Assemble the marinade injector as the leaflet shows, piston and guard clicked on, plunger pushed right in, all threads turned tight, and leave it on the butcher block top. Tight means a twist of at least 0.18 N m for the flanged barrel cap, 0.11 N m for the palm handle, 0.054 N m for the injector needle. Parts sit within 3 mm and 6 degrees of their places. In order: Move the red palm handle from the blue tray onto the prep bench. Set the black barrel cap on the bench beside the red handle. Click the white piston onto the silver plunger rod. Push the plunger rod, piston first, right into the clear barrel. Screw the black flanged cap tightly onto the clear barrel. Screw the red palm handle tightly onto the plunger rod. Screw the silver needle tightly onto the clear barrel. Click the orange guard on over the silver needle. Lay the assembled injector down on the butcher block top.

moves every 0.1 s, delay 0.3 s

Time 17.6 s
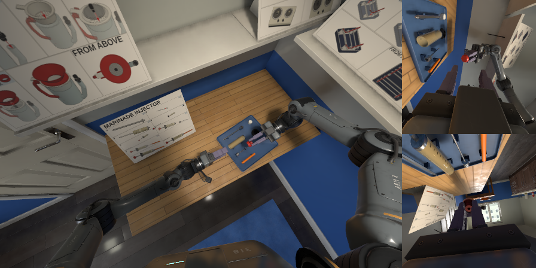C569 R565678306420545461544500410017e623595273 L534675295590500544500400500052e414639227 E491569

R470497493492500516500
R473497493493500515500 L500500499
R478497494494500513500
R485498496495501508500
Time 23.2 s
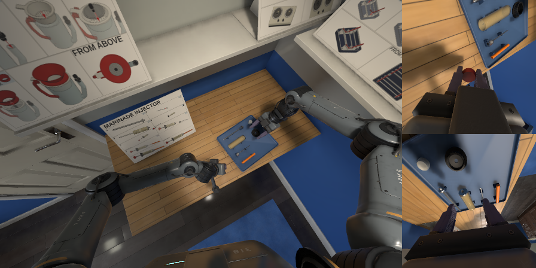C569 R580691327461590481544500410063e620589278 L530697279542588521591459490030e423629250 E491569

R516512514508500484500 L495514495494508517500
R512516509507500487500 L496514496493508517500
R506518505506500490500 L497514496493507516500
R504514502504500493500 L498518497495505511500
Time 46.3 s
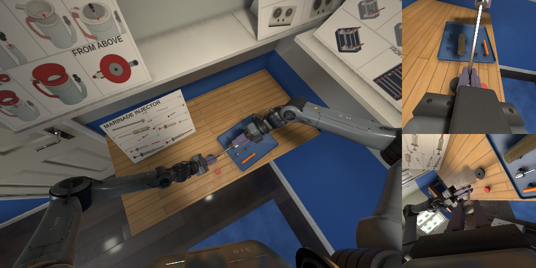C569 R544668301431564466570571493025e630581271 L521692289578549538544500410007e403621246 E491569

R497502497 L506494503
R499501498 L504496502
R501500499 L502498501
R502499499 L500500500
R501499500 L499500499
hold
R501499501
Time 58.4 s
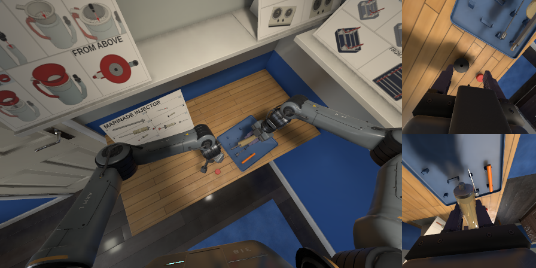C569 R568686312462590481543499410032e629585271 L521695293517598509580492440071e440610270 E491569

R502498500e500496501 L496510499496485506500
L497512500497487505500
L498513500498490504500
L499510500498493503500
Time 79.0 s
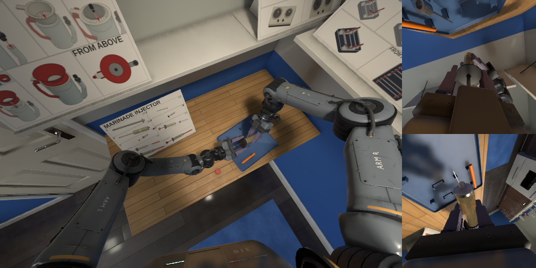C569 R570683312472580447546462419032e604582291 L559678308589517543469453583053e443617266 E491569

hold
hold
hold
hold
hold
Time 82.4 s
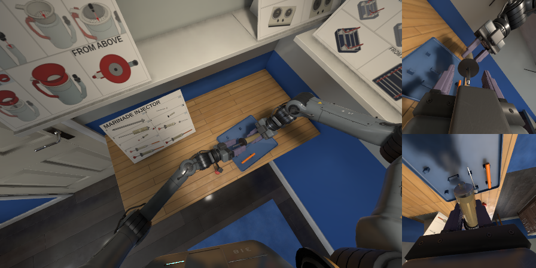C569 R570683313455587478543499410032e629580272 L551677304589517543544439434066e441648218 E491569

Le484488524
Le486487524
Le488486524
Le490485525
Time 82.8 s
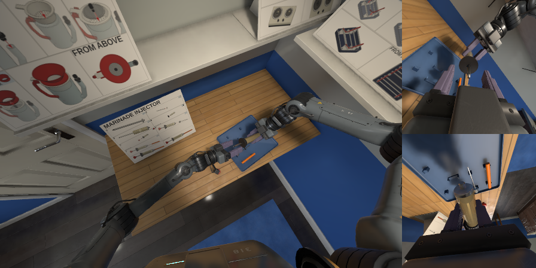C569 R570683313455587478543499410032e629580273 L549676303589516543543438434066e430644226 E491569

Le493484525
Le495484525
Le497483525
L500500500500500501486e498482524
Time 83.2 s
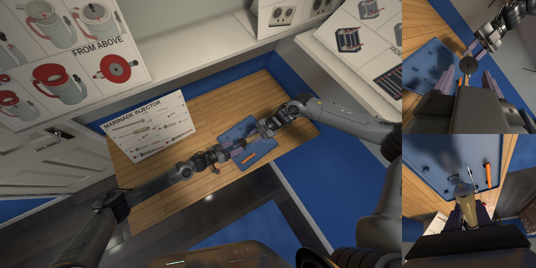C569 R569683313455587478543499410032e629579273 L549676303589516543543438434066e425638237 E491569

L489498494499500502500e487484515
L473496486498500503500e470487502
L469499485495499507500e467486498
L479502488492499512500
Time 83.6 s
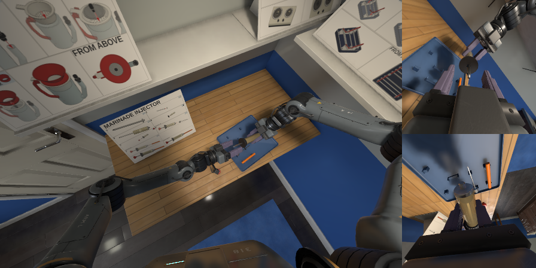C569 R569683313455587478543499410032e629579273 L548676303589516543543438434066e424631248 E491569

L487503491490500514500
L488506490489500515500
L489508488490499515500
R500499500 L491510487490499515500
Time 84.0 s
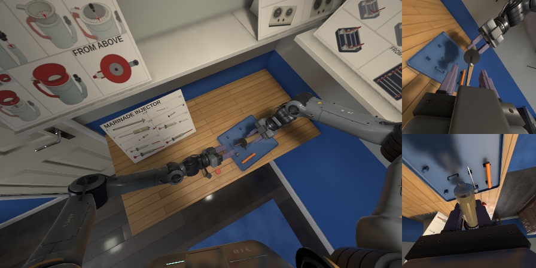C569 R569683313455587478543499410032e629579273 L538676297586529542551439439052e411624249 E491569

L493512487490499515500e504489514
L495513487490498516500
L496513487490498516500
L497513487490498515500
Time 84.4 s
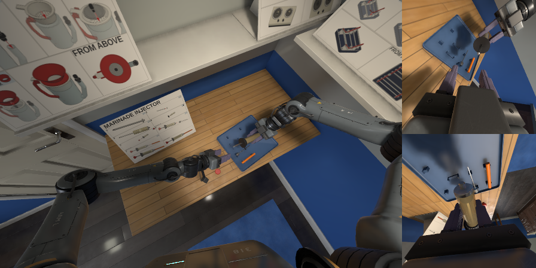C569 R569683313455587478543499410032e629579273 L533679292576554536565443449052e408619253 E491569

L497514487490498516500
L498514488490498516500e530497515
L498514488490497516500e533497515
L497514488490497516500
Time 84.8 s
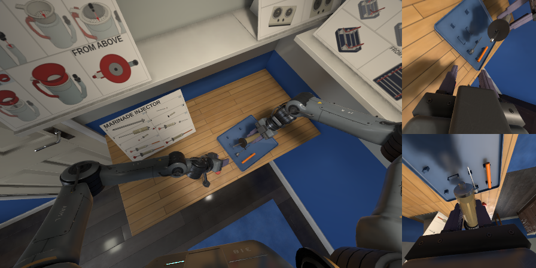C569 R569683313455587478543499410032e629579273 L530685286560575529579453460052e414616258 E491569

L497514487490498516500
L497514488491497516500
L498515489491497517500e544498507
L498516489491497517500e546493508
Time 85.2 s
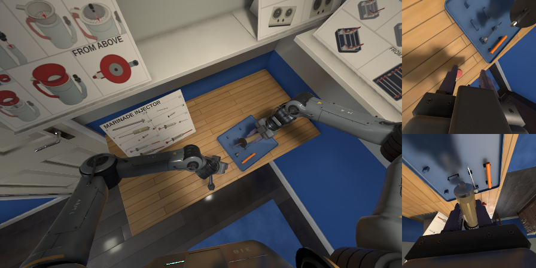C569 R569683313455587478543499410032e629579273 L529691281539590519590468469052e427616264 E491569

L497516493492497515500
L497517496494498512500
L498514497496499508500
L499508498497499505500
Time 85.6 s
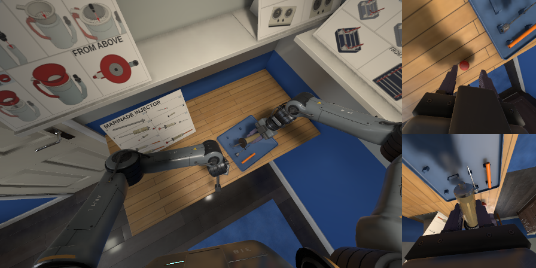C569 R569683313455587478543499410032e629579273 L528698276515599507596488476052e446615267 E491569

hold
L500501500
L500501500
hold
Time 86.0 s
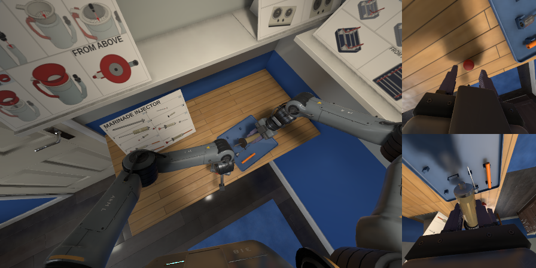C569 R569683313455587478543499410032e629579273 L527704275501600500598499479052e456615266 E491569

hold
L500516500
L500531500
L500530499
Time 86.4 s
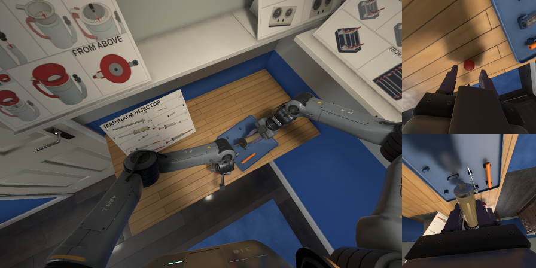C569 R569683313455587478543499410032e629579273 L527704275501600500598499479052e457615266 E491569

L500520500
L500510501
hold
hold
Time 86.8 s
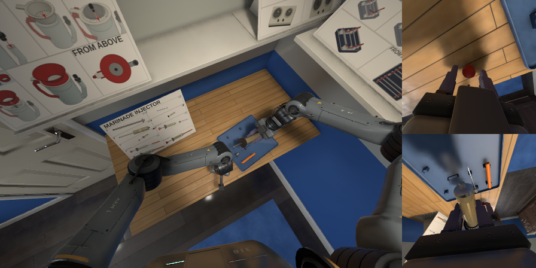C569 R569683313455587478543499410032e629579273 L527714274500600500598500479052e459618263 E491569

L500500500500500500460
L500500500500500500460
L500500500500500500460
hold
L500500500500500500460
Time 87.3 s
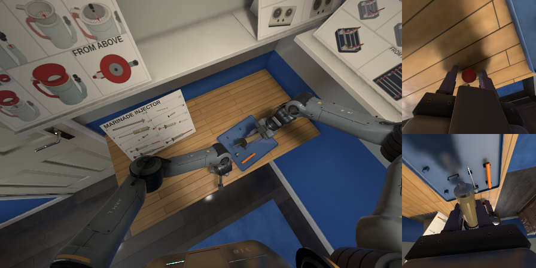C569 R569683313455587478543499410032e629579273 L527717274500600500598500479052e459619263 E491569

L500500500500500500469
hold
hold
hold
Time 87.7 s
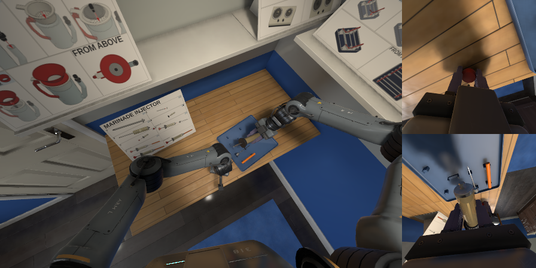C569 R569683313455587478543499410032e629579273 L527717274500600500598500479030e459619263 E491569

hold
L501488501502497497500
L502478502504493492500e474497507
L502478502504490489500
L503482502504489487500
L504484503504488486500
L502485504504488486500
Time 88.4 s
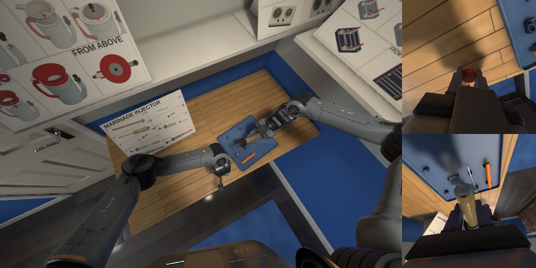C569 R569683313455587478543499410032e629579273 L527710275508600504599493486030e453618264 E491569

L503485505504489486500
L503485506503489485500
L503485507502489485500e468502490
L502485508502489485500e470501490
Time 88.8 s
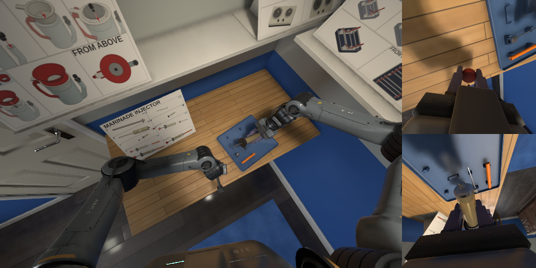C569 R569683313455587478543499410032e629579273 L529703276527595513596473502030e438620263 E491569

L502485509502490484500
L502486509501490484500
L502486509500490484500
L502485510500491483500
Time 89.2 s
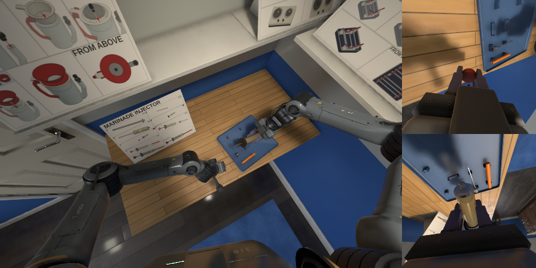C569 R569683313455587478543499410032e629579273 L530696280547585523584449518030e421622257 E491569

L501485510500492483500
L501486510499492483500e484503485
L502486510499492483500e487503486
L501485510498492483500
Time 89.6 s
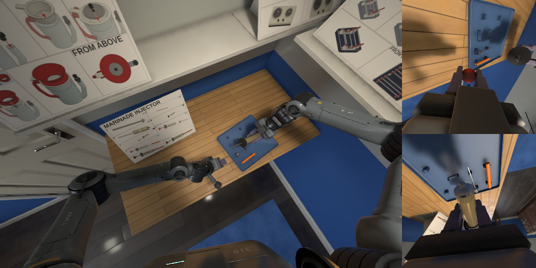C569 R569683313455587478543499410032e629579273 L530690284561573530568432528030e414624251 E491569

L501485510498493483500
L501486510498494483500
L502485510497494482500
L502485510497494482500
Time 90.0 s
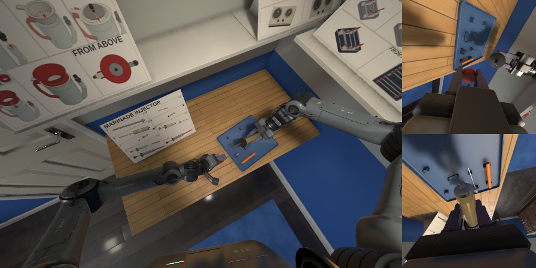C569 R569683313455587478543499410032e629579273 L531683288574557536544419537030e408626245 E491569

L503486511497495482500e501507491
L505488510497496483500
L508491509497497484500
L510497506497498486500
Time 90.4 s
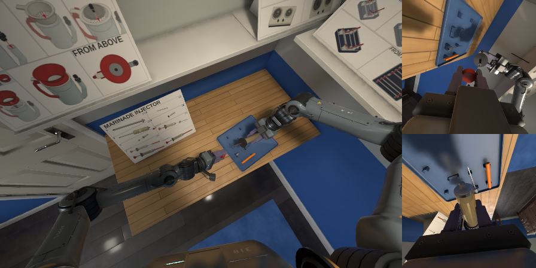C569 R569683313455587478543499410032e629579273 L532677293583537541518412544030e406629238 E491569

L508499504498498490500
L504499502499499495500
L501500501499500498500
L501500500
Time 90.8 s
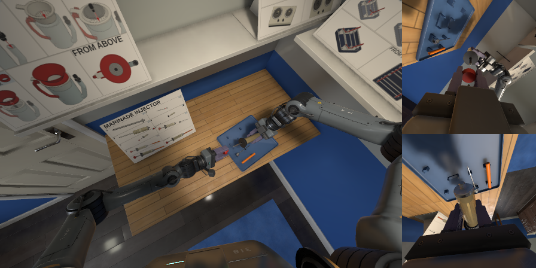C569 R569683313455587478543499410032e629579273 L535674296588520543496413549030e409633235 E491569

hold
hold
hold
L509501506
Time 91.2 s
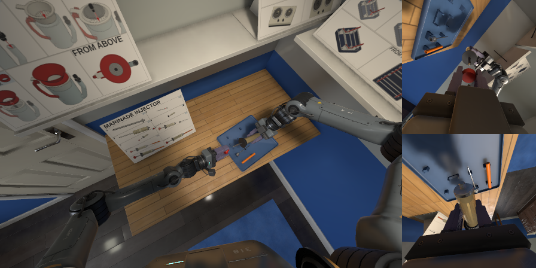C569 R569683313455587478543499410032e629579273 L536674296588517543493413549030e411634234 E491569

L518502511499500501500
L518502510
L511502506e510500507
L507502503e507499506
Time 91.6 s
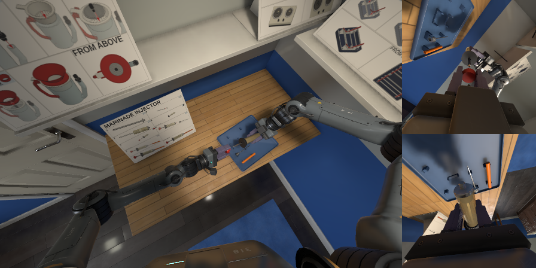C569 R569683313455587478543499410032e629579273 L539674298588518543493413550030e413635235 E491569

L506501504
L505500502
L502500501
hold
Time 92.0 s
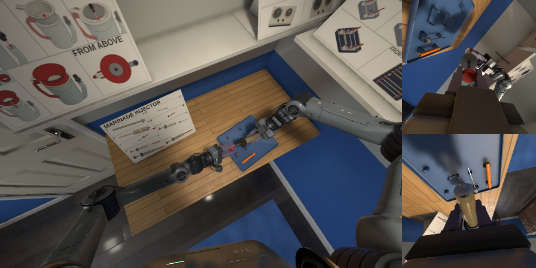C569 R569683313456587478543499410032e629579273 L544675301588519543494414550030e418635238 E491569

hold
hold
L501500501503500502500
R498499500499500500500 L501500501521504510500
R498499499497500499500 L501500501539508519500e498489517
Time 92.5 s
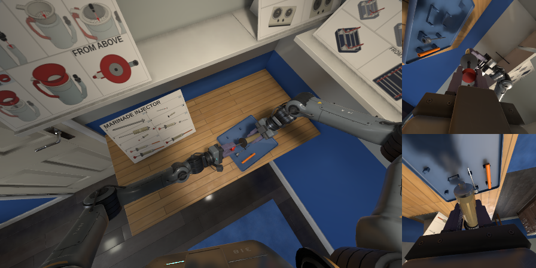C569 R570683313456587478543499410032e629579273 L544675301588519543494414550030e419636239 E491569

R498499499496499499500 L501500501546510523500
R499499499496500499500 L501500501548510524500
R499499499497500499500 L501500500549510525500e501484521
R499499499497499499500 L501500500549511525500
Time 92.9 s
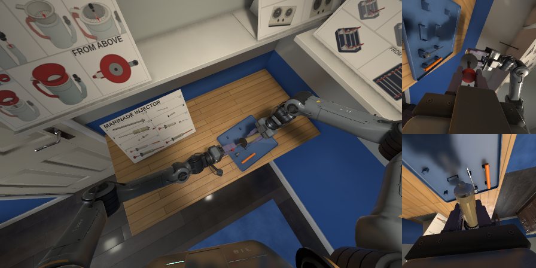C569 R570683313457587476544497410032e628579274 L544675301588518543514402513030e419633242 E491569

R499499500496500498500 L501500501548511525500
R499500499496500498500 L501501501548510524500e506484520
R499500499497499498500 L501501500548510524500
R499499499497500499500 L501500501549510525500
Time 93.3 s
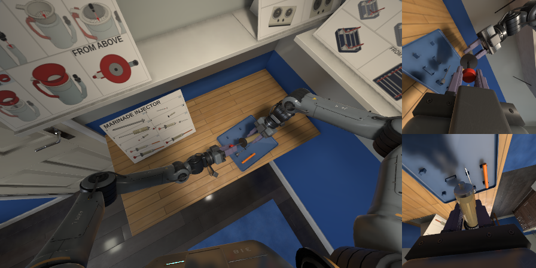C569 R570683313459587471544491411032e625579276 L544675301588518543543431442030e419627251 E491569

R499499499496500499500 L501499501549511525500e510482519
R499499499496500498500 L501500501548510524500
R499499500496499498500 L501500502548510524500
R499500499496500499500 L501500500549510524500e507492509
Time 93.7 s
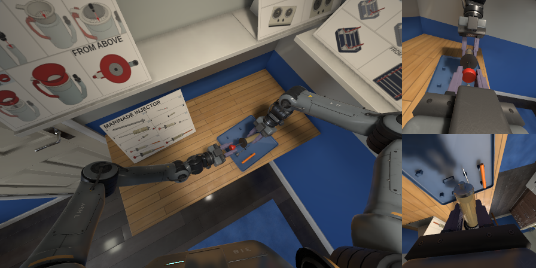C569 R570683313462586466545485412032e621580280 L544675301589519543540515410030e422618261 E491569

R499499499497500499500 L500500501549510524500e502497503
R499499499497500498500 L501500500548510524500e501500501
R499500499496499498500 L501500501548510524500e501500500
R499500499496499499500 L501500501549511524500e500501499
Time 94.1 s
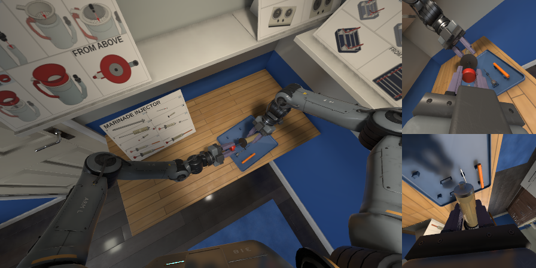C569 R570683313464585462546480413032e618580282 L544675301588519543514576437030e425614264 E491569

R499499499496500499500 L501500501549511524500e499502498
R499499499496499498500 L501501500549510524500e500501500
R499499499497499498500 L500500500549510524500e500501500
R499499499497500499500 L500500501548511524500e501499501
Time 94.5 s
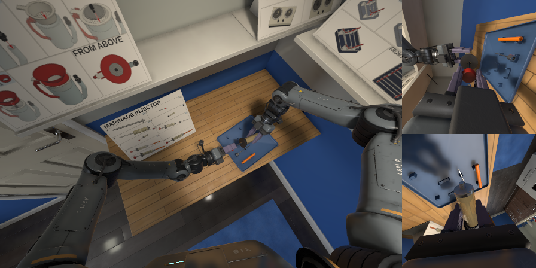C569 R570683313466584457546475415032e615580285 L544675301588519543476597505030e425614264 E491569

R500499499496500499500 L501500500548511524500e501499500
R499500500496499498500 L501501501548510524500e502500500
R499500499496499498500 L500501500548510524500e501501500
R499499499496499498500 L500500500548510524500e500501500
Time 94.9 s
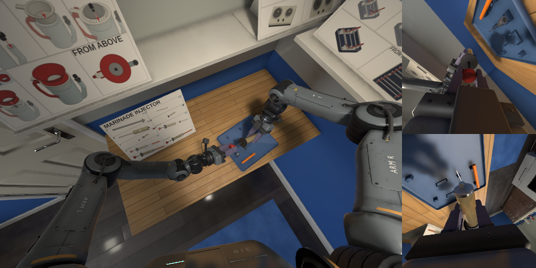C569 R570683312469582452546469417032e610581288 L544675301588519543453545576030e425614265 E491569

R499499499497499499500 L501500501548510524500
R500499500497500499500 L500500501545510522500
R500499500498500499500 L499499500528506514500
L497499499
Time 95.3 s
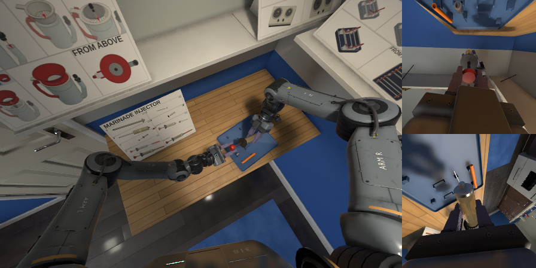C569 R570683312472580448546464419032e605581290 L544675301588519543462475589030e425614265 E491569

R501500499
R502500500
L499500500
hold
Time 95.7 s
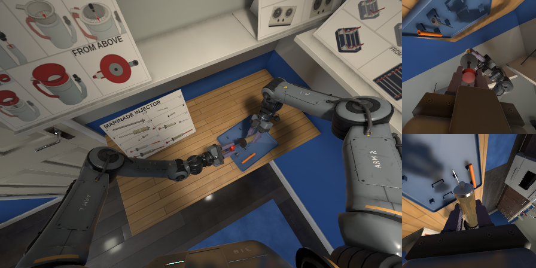C569 R569683312473580446546462420032e603582291 L544675300588519543475441577030e428611268 E491569

hold
L500500500
L501500501500500500513
hold
L500500501
hold
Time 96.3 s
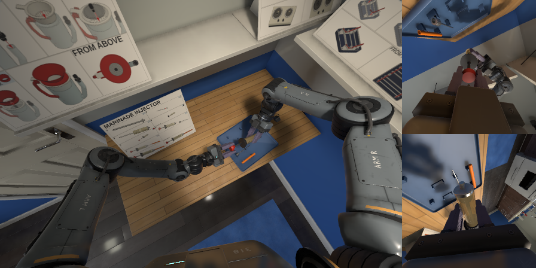C569 R570683312473580446546462420032e603582291 L544675301588519543475441577030e428611268 E491569

hold
hold
L500500500497499498500
R500500500502501502500 L500500500480496490500
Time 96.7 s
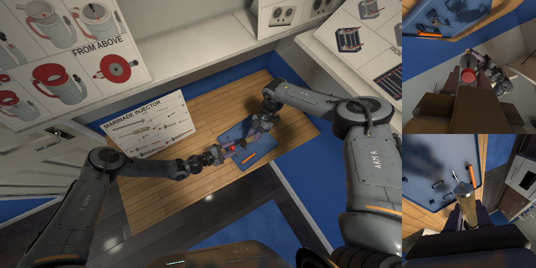C569 R570683312473580446546462420032e603582291 L544675301588519543475441577043e428611268 E491569

R500500500505501503500 L500500500461492481500
R500500500506501503500e520495491 L500500499453490477500
R499499501506501503500 L500500499452489476500
R500499501506501503500 L500500500452489476500
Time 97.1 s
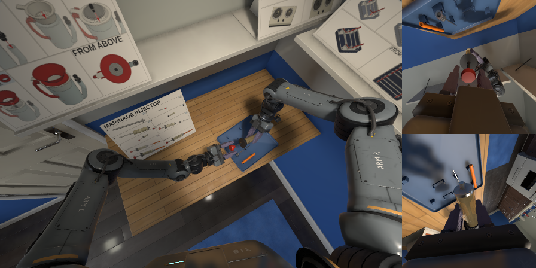C569 R570683312471581448546464419032e604581291 L544675301588519543466462586043e427612266 E491569

R501499501506502503500 L500500500453490477500
R500499501506502504500 L500500500453490477500e494513484
R499499501506501504500 L500500501452490476500
R500500501506501503500 L500500500452490476500
